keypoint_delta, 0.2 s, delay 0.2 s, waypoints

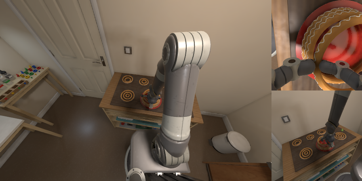R 149 777 452, 3 98 20, 16 -20 97, 6, tips 0 -15 158, 30 95 177, 0 14 161, -30 94 176. Base. Camera 872, 0 79 61, 100 0 0

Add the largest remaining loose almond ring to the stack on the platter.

R500523499502499506500501495t500509494i500500500m500482488r500501500 B500500500
